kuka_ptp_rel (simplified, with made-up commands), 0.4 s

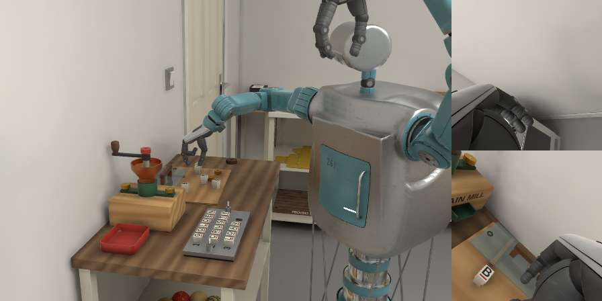R joints 126 106 -118 132 50 -77 66, 381 -480 954, 0 0 -100, 81 -58 0, 14, tips 15 26 124, 15 68 125, 6 44 74. L joints 147 40 -74 69 -90 115 -150, 451 300 1406, 0 0 -100, -100 0 0, 45, tips 15 -17 124, 21 -77 125, 4 -77 125. Torso joints 277. Base. Camera 985 899 1471, -45 -84 -30, -89 47 1

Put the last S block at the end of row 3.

R: PTP_REL {A1 -0.80, A2 12.63, A3 4.76, A4 -9.24, A5 4.95, A6 7.81, A7 -21.34}
R: GRIP(14.2)
L: PTP_REL {A1 -0.14, A2 0.09, A3 -0.01, A4 0.17, A5 0.02, A6 -0.09, A7 0.07}
L: GRIP(44.7)
